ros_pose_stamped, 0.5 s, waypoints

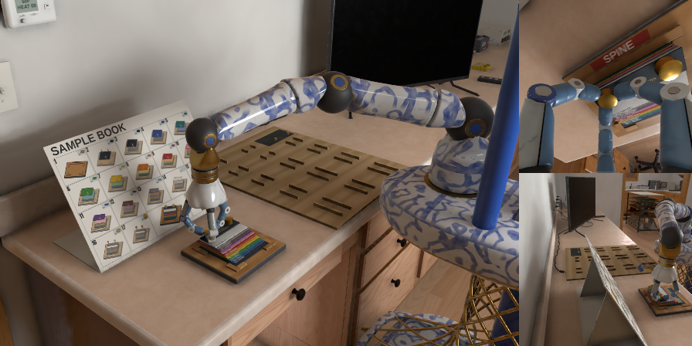R 442 512 808, 0 0 -100, -88 -48 0, 19, tips 0 -15 133, 17 10 133, -15 9 133. Base. Camera -313 1235 1492, 57 -69 -45, -77 -64 1
pose: {position: {x: 0.4415, y: 0.5121, z: 0.8078}, orientation: {x: 0.861, y: -0.508, z: 0.000, w: 0.000}}
gripper: {position: 0.0194}
thumb: {thumb_x: 0.0000, thumb_y: -0.0155, thumb_z: 0.1330}
index: {index_x: 0.0174, index_y: 0.0097, index_z: 0.1327}
middle: {middle_x: -0.0152, middle_y: 0.0088, middle_z: 0.1328}
base: {forward: 0.0000, left: 0.0000, turn_left: 0.000}

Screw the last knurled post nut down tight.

pose: {position: {x: 0.4415, y: 0.5121, z: 0.8058}, orientation: {x: 0.573, y: -0.820, z: 0.002, w: 0.002}}
gripper: {position: 0.0010}
thumb: {thumb_x: 0.0000, thumb_y: -0.0080, thumb_z: 0.1273}
index: {index_x: 0.0042, index_y: 0.0032, index_z: 0.1252}
middle: {middle_x: -0.0036, middle_y: 0.0024, middle_z: 0.1249}
